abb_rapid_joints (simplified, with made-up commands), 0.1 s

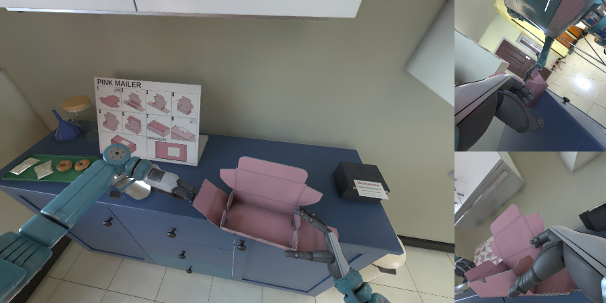R joints -12 11 -1 96 128 -44 -52, 397 -126 848, 26 96 -11, 90 -20 38, 96, tips 15 -9 124, 21 103 125, 4 104 126. L joints 29 37 -20 84 105 -82 -96, 448 198 852, 13 -47 -87, 20 87 -44, 42, tips 15 -18 124, 21 -75 125, 5 -75 125. Torso joints 302. Base. Head 10 44. Camera 151 15 1361, 71 13 -69, 18 -98 0
T_ROB_R: MoveAbsJ [-12.2,11.5,-1.1,96.0,128.3,-43.9,-51.7], v10, fine, tool0;
T_ROB_R: g_MoveTo 96.0;
T_ROB_R: Set_thumb [14.9,-9.3,123.9];
T_ROB_R: Set_index [20.9,103.1,125.1];
T_ROB_R: Set_middle [4.0,103.6,125.6];
T_ROB_L: MoveAbsJ [28.8,37.4,-19.8,83.5,104.8,-82.3,-95.5], v10, fine, tool0;
T_ROB_L: g_MoveTo 41.9;
T_ROB_L: Set_thumb [15.0,-18.2,124.3];
T_ROB_L: Set_index [21.2,-75.2,125.0];
T_ROB_L: Set_middle [4.5,-75.0,125.0];
Set_torso [301.7];
Set_base [0.0,0.0,0.0];
Set_head [10.1,43.9];

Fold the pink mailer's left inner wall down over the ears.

T_ROB_R: MoveAbsJ [-12.2,11.7,-1.3,95.8,128.1,-43.4,-51.0], v30, fine, tool0;
T_ROB_R: Set_thumb [15.0,-9.2,124.0];
T_ROB_R: Set_index [20.8,103.3,125.2];
T_ROB_R: Set_middle [0.3,101.4,126.0];
T_ROB_L: MoveAbsJ [29.2,34.1,-19.1,80.7,108.8,-84.1,-97.6], v150, fine, tool0;
T_ROB_L: g_MoveTo 41.8;
T_ROB_L: Set_thumb [15.4,-17.6,124.3];
T_ROB_L: Set_middle [4.5,-74.4,124.8];
Set_base [0.1,0.0,0.0];
